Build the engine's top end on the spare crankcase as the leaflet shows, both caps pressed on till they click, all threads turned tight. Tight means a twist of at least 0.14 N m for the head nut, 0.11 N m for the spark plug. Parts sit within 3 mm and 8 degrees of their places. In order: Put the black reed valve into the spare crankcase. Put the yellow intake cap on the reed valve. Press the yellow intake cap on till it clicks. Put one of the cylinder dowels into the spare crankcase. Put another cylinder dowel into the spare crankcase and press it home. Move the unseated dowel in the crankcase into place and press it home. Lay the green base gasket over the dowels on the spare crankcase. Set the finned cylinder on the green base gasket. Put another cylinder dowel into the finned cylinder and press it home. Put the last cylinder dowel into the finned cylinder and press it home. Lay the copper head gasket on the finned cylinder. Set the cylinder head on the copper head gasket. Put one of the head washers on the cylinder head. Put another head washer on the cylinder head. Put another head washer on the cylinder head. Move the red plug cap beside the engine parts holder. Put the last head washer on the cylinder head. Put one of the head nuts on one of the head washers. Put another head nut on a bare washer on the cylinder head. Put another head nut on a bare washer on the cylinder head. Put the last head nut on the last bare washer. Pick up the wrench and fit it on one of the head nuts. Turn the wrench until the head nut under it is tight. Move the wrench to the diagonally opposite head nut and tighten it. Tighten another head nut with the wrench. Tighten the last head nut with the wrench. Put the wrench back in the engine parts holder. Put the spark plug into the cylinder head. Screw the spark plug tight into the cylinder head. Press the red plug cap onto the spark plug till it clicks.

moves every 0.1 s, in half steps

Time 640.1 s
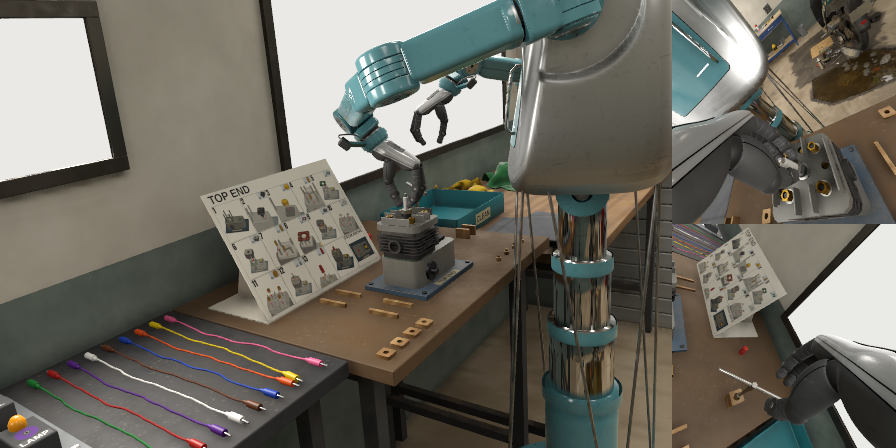C515 R561555653500600500400500506029t515525624i521569625m504569626e653518676 L530574562500600500402500520009t513467624i524442625m506442625e521505506

L500500500500396500500t500499500
L500500500500396500500e506498402
L500498500502396501500t501499500i500499500m500498500
L500500500503396499500t501500500
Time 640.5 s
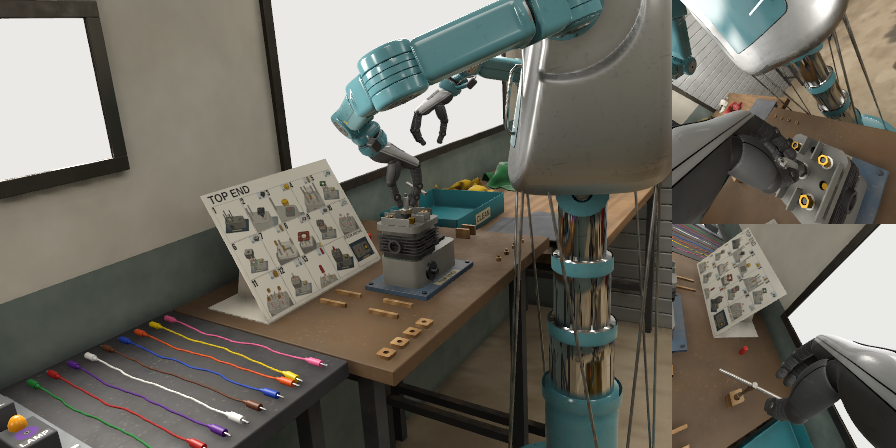C515 R561555653500600500400500506029t515525624i521569625m504569626e653518676 L530574562499600499415499448010t513466624i524441625m506442625e522505486

L502500501503402499500i500499500
L500500500500410500500t501501500i500499500m500499500e513480440
L502500501500416500500
L504498502501418498500e522516455
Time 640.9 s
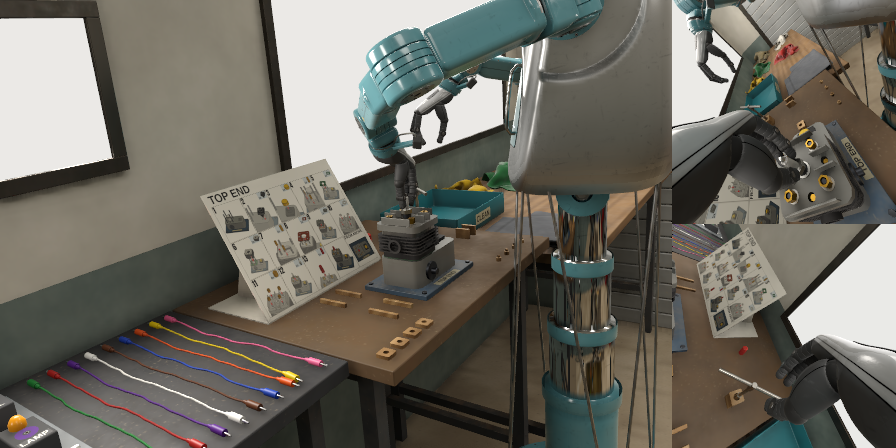C515 R561555653500600500400500506029t515525624i521569625m504569626e653518676 L530574562499600499466499406012t515467624i524440625m506440625e525502473

L504500502501420498500e539560456
L500500500500414500500e550584465
L498500499500404500500
L496500500502396501500e541578505
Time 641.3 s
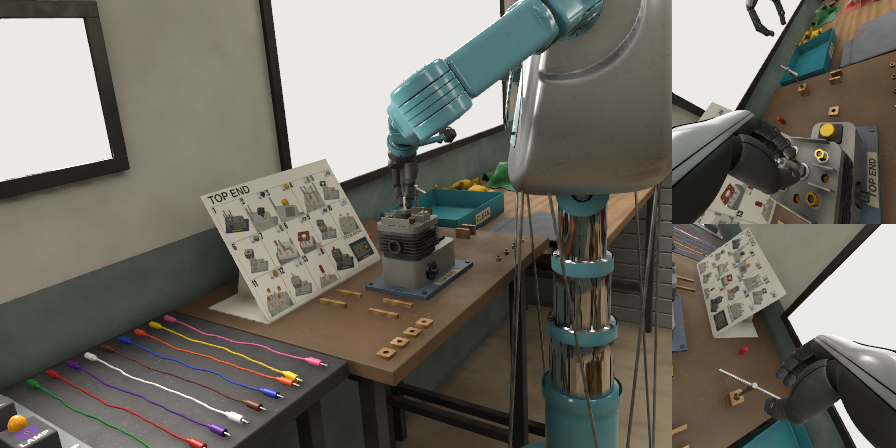C515 R561554652500600500400500506029t515525624i521569625m504569626e653518676 L531574561501600499518499402012t515467624i524440625m506440625e534516467

L497498503501394503500
L497500501499394502500
L497500501499394502500
L500502500499394502500t500495500i500504500m500504500e526568590
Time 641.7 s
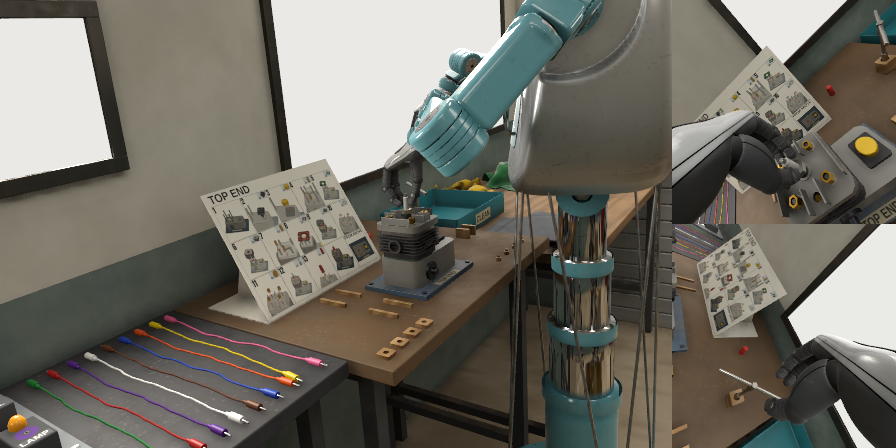C515 R561555653500600500400500506029t515525624i521569625m504569626e653518676 L530574562501600501586500448012t515467624i524440625m506440625e540532476

L500502500497394501500
L502500501497418501500t500498500i500505500m500504500
L502500501497458501500t501501500i500505500m500504500
L499502502497510501500i500505500m500504500
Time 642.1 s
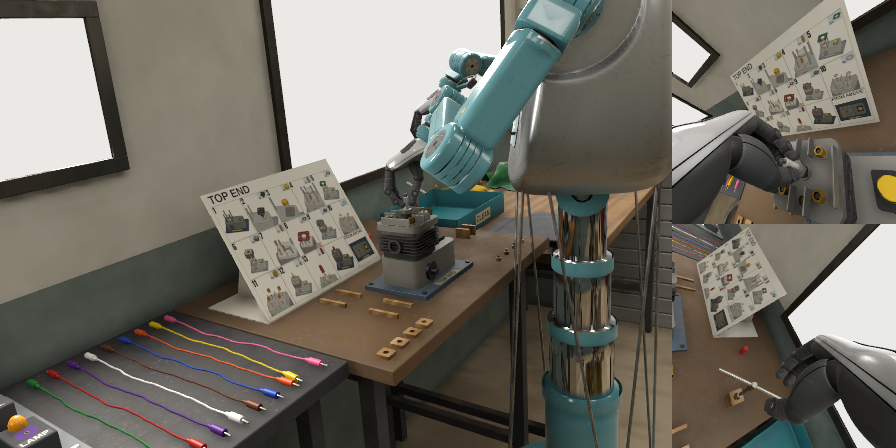C515 R561555653500600500400500506029t515525624i521569625m504569626e653518676 L531574562500600501600500502006t514466625i524444626m506444625e546541491

L497502501498562499500i499505500m500505500e475464443
L500500500500594500500t501495499i499501500m500500499
L503500499500604500500t501487496i499503498m500501498
L503502499500606500500t501481494i498506497m500503498
